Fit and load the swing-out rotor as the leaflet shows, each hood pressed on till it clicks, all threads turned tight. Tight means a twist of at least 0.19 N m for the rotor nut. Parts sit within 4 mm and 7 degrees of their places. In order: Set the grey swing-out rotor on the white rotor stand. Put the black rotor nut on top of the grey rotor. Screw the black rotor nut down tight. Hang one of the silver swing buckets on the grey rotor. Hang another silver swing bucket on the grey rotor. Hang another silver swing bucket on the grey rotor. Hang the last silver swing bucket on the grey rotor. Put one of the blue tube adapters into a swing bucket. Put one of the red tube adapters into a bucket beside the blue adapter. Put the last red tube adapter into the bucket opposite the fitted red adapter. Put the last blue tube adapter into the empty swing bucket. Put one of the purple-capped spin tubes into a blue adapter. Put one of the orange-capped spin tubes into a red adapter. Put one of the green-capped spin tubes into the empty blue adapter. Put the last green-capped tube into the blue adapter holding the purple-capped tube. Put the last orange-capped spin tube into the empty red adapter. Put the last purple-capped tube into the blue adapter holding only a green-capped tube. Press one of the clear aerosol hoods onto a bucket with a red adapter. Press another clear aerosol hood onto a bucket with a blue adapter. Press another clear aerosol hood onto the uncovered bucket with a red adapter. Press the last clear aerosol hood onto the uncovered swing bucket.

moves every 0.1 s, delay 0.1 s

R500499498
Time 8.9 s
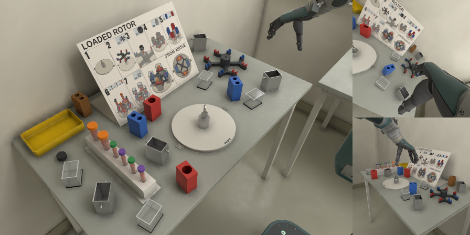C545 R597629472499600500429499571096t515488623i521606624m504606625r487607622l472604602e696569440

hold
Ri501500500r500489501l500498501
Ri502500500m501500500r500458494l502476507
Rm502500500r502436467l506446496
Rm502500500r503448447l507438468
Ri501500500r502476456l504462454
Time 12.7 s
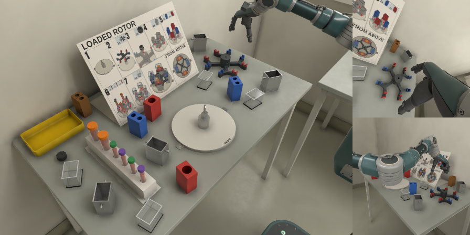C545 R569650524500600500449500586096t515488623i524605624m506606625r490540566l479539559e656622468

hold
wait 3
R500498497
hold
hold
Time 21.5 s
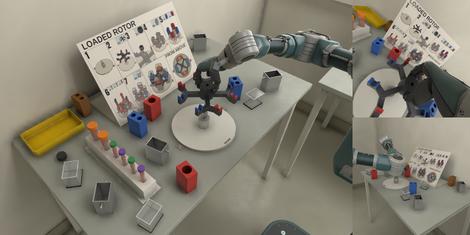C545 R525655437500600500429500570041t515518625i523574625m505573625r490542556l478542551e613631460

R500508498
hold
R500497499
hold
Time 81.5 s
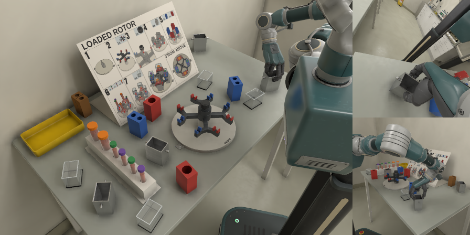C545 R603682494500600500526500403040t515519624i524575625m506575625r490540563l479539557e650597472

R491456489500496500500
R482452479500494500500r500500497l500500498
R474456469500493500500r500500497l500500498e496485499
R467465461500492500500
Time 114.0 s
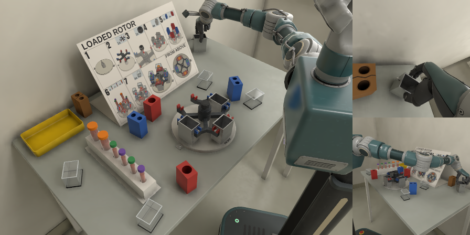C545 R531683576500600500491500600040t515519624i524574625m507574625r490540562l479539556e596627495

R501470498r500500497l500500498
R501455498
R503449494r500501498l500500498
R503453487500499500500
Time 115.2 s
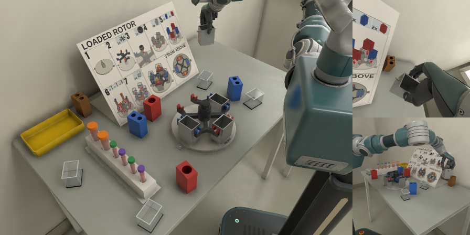C545 R535653539500600501474499597040t515519624i524574626m506574625r490542556l478542551e620589488

R495495435500487500500
R492496435499487500500
R489496436499488500500
R487497437499488500500
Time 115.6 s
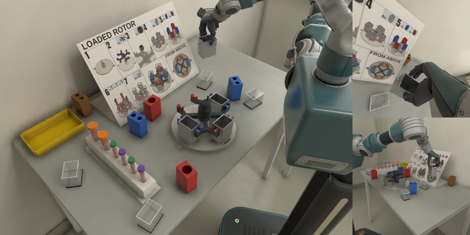C545 R533651511500600501457500590040t515519624i524574626m506574625r490542556l478542551e625583484

R483498437499488501500
R481498438499488501500
R480498442500490500500
R479499447500491500500
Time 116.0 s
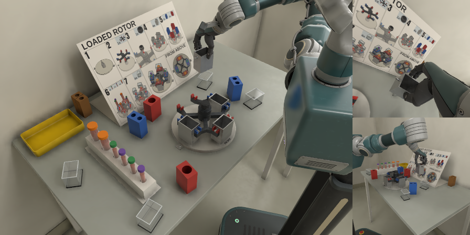C545 R525650482500600500441500580040t515519624i524574626m506574625r490542556l478542551e617594491

R479500451499492500500e450581520
R479501453499493500500e439581508
R477501453500494500500e433564499
R479504458500495500500e442538493
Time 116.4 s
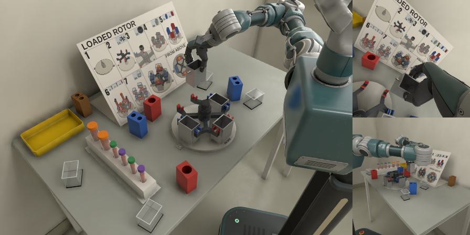C545 R517651465500600499433500574040t515519624i524574626m506574625r490542556l478542551e599620496

R483508465500496500500e459517494
R491511479e481502497
R497512491e498498500
R500508498e505498501
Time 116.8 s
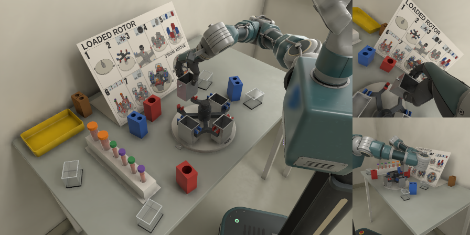C545 R510655450500600500429500570040t516519624i524574626m506574625r490542556l478542551e579631493

R501503499
hold
hold
hold
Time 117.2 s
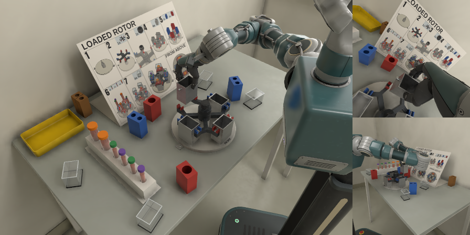C545 R510657450500600500429500570040t515519624i524574626m506574625r490542556l478542551e580631493

hold
hold
hold
hold
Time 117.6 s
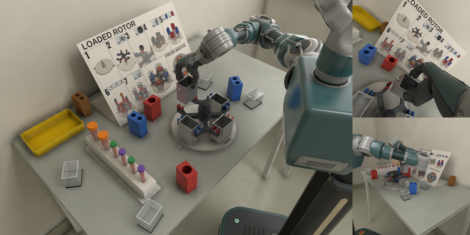C545 R509657450500600500429500570040t515519624i524574626m506574625r490542556l478542551e580631493

R501501498500499500500
R502504497
R502506497
R501507498
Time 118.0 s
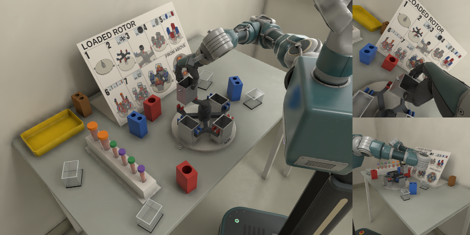C545 R510658450500600500428500570040t515519624i524574626m506574625r490542556l478542551e581631493

R500507498
R500505498
R501502498
hold
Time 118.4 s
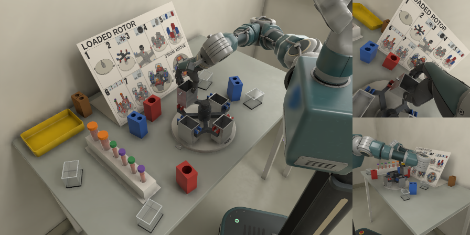C545 R510662449500600500428500570040t515519624i524574626m506574625r490542556l478542551e581632493

R501498499
hold
hold
Rt502531491r500501499
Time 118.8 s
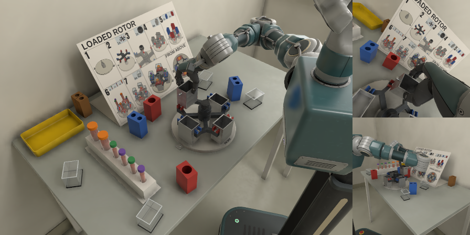C545 R510662450500600500428500570040t515519624i524574626m506574625r490542556l478542551e582632493

hold
R500498499
hold
hold
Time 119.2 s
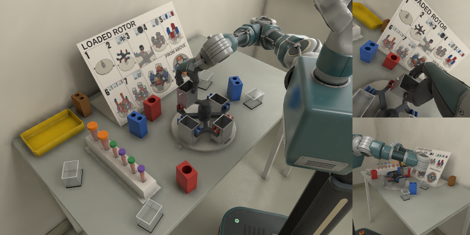C545 R510662450500600500428500570040t515519624i524574626m506574625r490543556l478542551e582632493

hold
R501503499
R501509499
R501518499
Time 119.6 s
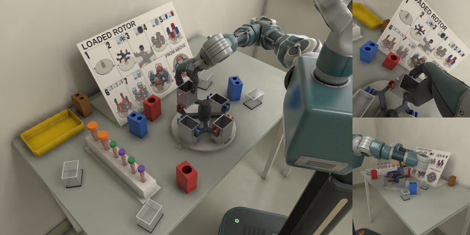C545 R510663450500600500428500570040t515519624i524574626m506574625r490543556l478542551e582632493

R501524499
R502525499
R502523499
R501517499
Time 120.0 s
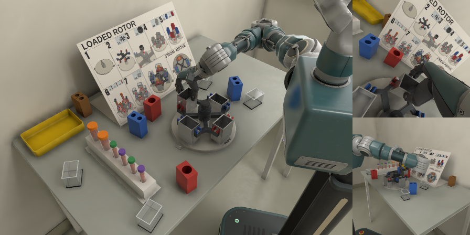C545 R510673450500600500428500570040t515519624i524574626m506574625r490543555l478542551e585635493

R501510499
R500503499
R500500499
hold
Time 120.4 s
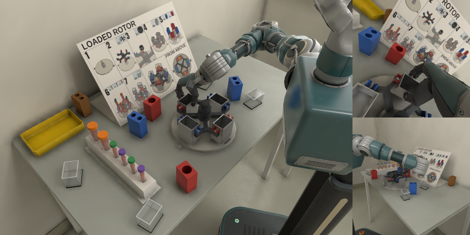C545 R510679450500600500428500570040t515519624i524574626m506574625r490543555l478542551e586636492

hold
R501498499500499500500
hold
R501499499t503527493i498485497m499487496
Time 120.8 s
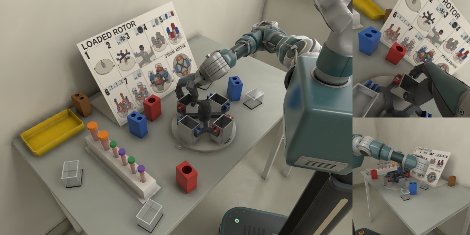C545 R510679450500600499428500569040t515519624i524574626m506574625r490543555l478542551e586636492

R500498499t501512498i499494499m500494499
Rt500499500i500501500m500501500
R500497499t500499500
R501496499t500499500i500502500m500502500
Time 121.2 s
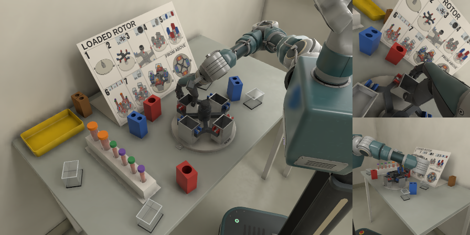C545 R510679450500600499428500569042t515518625i524575626m506575626r490543555l478542551e587636493

R501491499t500499500i500502500m500502500
R501485498t500498500i500503500m500503500
R496478496501495500500t500492500i500507500m500508500r500499504l500499503
R490474494500488500500t500493500m500506500
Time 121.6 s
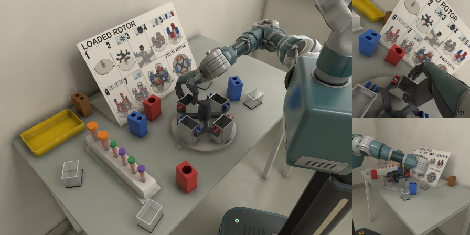C545 R510675450500600500428500569047t515515625i524577626m506577625r490543555l478542551e586635493

R479478489500478500500t500496500m500503500r500498507l501498506
R470487485500470500500r500499504l500499503
R466494483500464500500t500501500e491497499
R466498484500462500500r500500502l500500502e492497500
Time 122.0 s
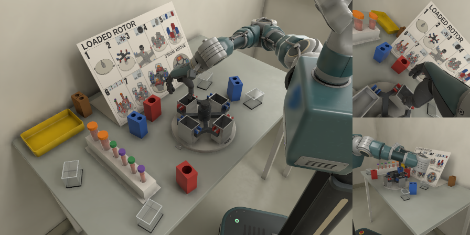C545 R501667446500600500411500545059t515509625i524583626m506583625r490541562l478540556e582633493

R467500484500460500500t500501500
R468501484499459500500r500500502
R468501484499460501500r500500502l500500502
R467501485499460501500
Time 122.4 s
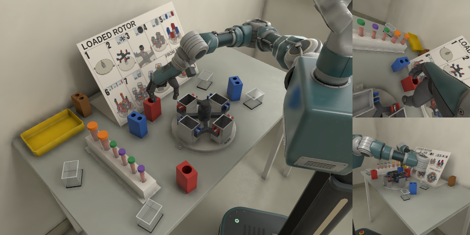C545 R487666440501600500401501489058t515510625i524583626m506583625r490541564l478540558e576634492

R466502484499461501500
R466502483499463501500r500500501l501499501
R469504484500468501500
R472505486500475501500
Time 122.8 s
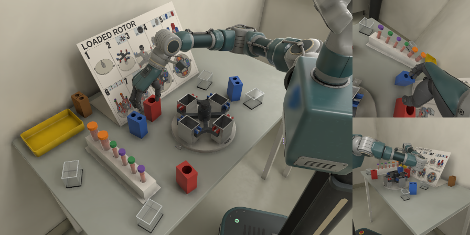C545 R472667434501600499422500437058t515510625i524583626m506583625r490541566l478539559e561638486

R480507490501484501500
R490509494501491500500
R497506497
hold
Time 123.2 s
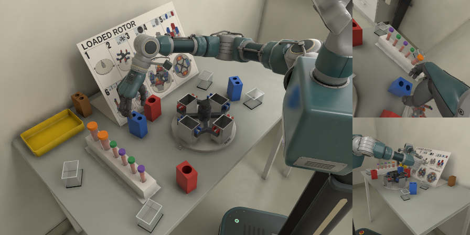C545 R463670429500600500442500419058t515510625i524583626m506583625r490540566l479539560e549640479

R500500499500500501500
hold
hold
hold
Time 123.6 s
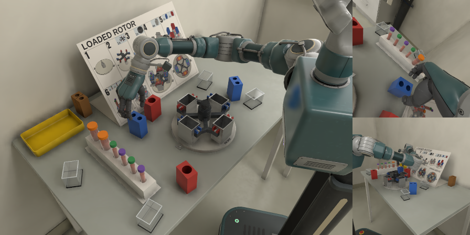C545 R463671429500600500442500418058t515510625i524583626m506583625r490540566l479539560e549641479

hold
R501503498t500502500i500498500m500497500
R501508497500499500500t500504500i500496500m500495500
R500513497t500504500i500496500m500495500
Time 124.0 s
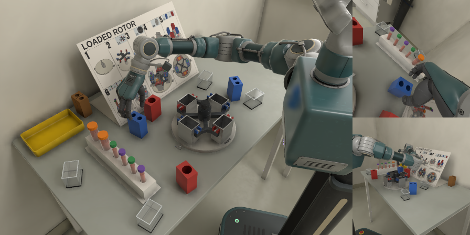C545 R463672429500600500442500418057t515511625i524583626m506582625r490540566l479539560e549641479

R500516498t500504500i500495500m500495500
R500514498t500504500i500494500m500495500
R501510498t500504500i500494500m500495500
Rt500504500i500494500m500495500
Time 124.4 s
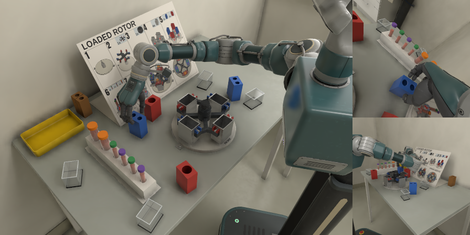C545 R463678429500600500443500418046t515515625i524577626m506575625r490540566l479539560e550643478

R501501499t500505500i500493500m500495500
Rt500505500i500493500m500499500
Rt500501500i500498500m500501500
Rt500510498i499495498m500495498r500500499l500501499
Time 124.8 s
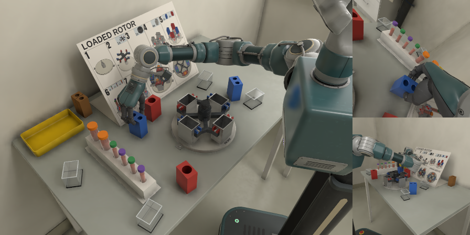C545 R463679429500600500443500418037t515519625i524570626m506571626r490540566l479539560e550644478

Rt501520495i498490497m500490497r500500497l500500497
Rt502527493i498486496m499487496l501500497
Rr500500497l501500497
R501497499t503526493i498485496m499487496r500500497l501501497
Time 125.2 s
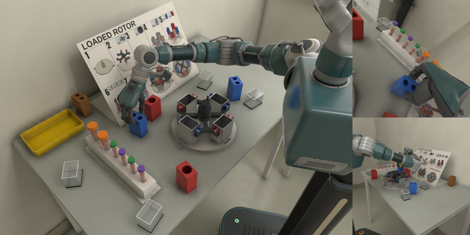C545 R463679429500600500443500418034t515521624i524570625m506570625r490540564l479539558e550644478

R501491499
R501482498m500487496r500500497l500500498
R503469498500501500500t502526492r500500497l500500498
R507457497500502500500
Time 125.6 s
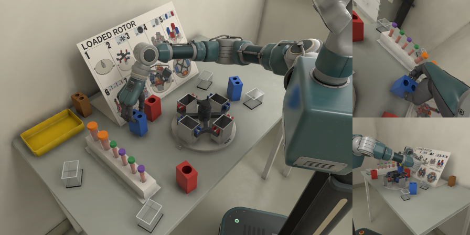C545 R463674429500600500443500418033t515521625i523569625m506569625r491540560l479540554e549642479

R516448496501503500500r499501497l500501498e502478510
R527447494501504500500e508477513
R539455492500505500500e518482516
R548465490500505500500r500501499l500501499e527487518
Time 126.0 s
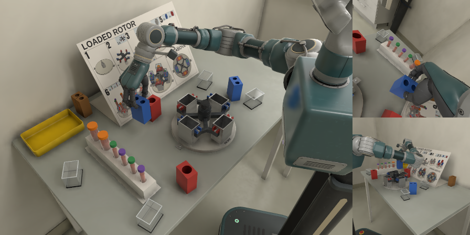C545 R469656427500600500440500420033t515521624i523569625m506570625r490541557l479540552e551635482

R555478489500505499500e533489518
R559487488500505499500e539491518
R558495488500504499500r500501499e540490516
R553500488500503499500
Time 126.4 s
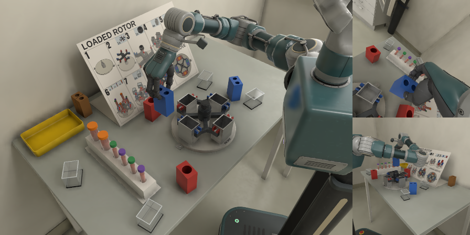C545 R491646423499600500434500425033t515521624i523569625m506570625r490542557l478541551e564629490

R541507490499503499500
R529512493
R515514496
R505513498
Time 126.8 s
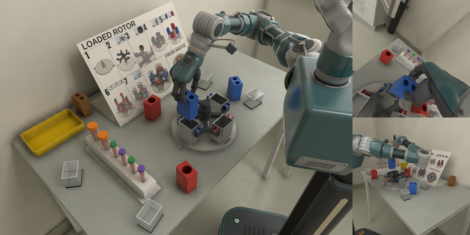C545 R509648420500600500430500428033t515521624i523569625m506570625r490542556l478541551e579626494

R500508498
hold
R501499499
R501499499
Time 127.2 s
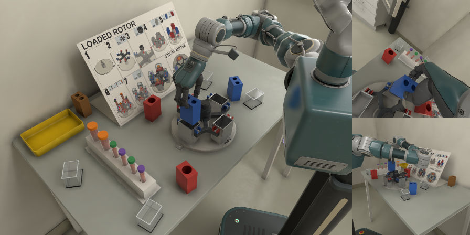C545 R510652420500600499431500428033t515521624i523569625m506570625r490542556l478541551e581627494

hold
hold
hold
hold
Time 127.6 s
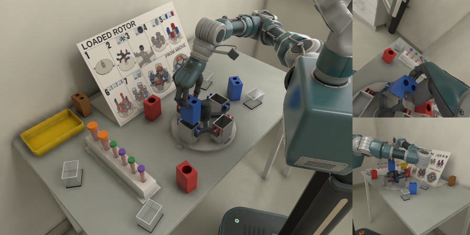C545 R510652420500600499431500428033t515521624i523569625m506570625r490542556l478541551e581627494

Rt501526493
hold
hold
hold
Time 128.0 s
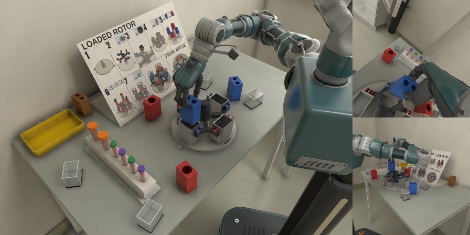C545 R510652420500600499431500428033t515521624i523569625m506570625r490542556l478541551e581627494

R500503498
R499508497
R499510498501500500500
R500510499
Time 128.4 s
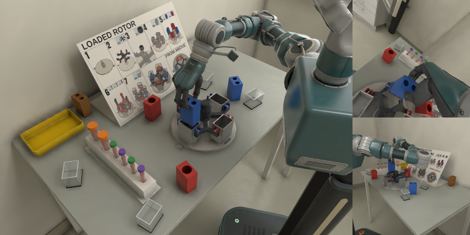C545 R510654419500600499431500428033t514521624i523569625m506570625r490542556l478541551e581627494

R500511499
R501514498
R501520498
R501525499
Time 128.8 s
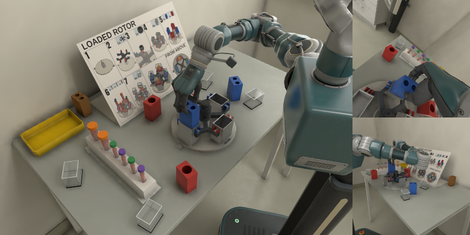C545 R510660419500600500431500428033t514521624i523569625m506570625r490542556l478541551e582630494

R501528499
R501527499
R501520499
R501513499
